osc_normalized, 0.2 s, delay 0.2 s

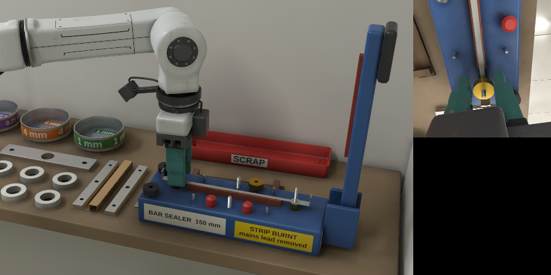R 773 -297 79, 1 -1 -100, -99 10 -1, 30. Camera -92 -416 618, 88 8 -48, 10 -99 3

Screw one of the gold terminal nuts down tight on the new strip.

[0.014, 0.006, -0.001, -0.001, -0.003, 0.537, 0.37]
